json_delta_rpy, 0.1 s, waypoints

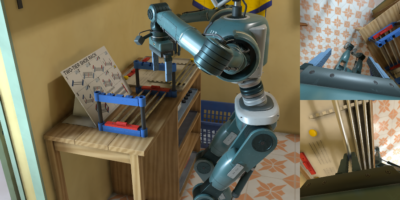R 323 -647 131, 0 0 -100, -98 20 0, 11. L 299 279 352, -1 0 -100, 48 -88 0, 110. Base. Camera 146 1434 784, 16 -89 -42, -99 -15 -5

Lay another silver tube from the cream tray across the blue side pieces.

{"right": {"position": {"x": 18.0, "y": 40.8, "z": 57.9}, "rotation": {"roll": 0.2, "pitch": 0.2, "yaw": 0.3}, "grip": 0.00}, "left": {"position": {"x": 0.4, "y": -0.1, "z": -0.2}}, "base": {"forward": -0.3, "left": 0.3, "turn_left": 0.0}}
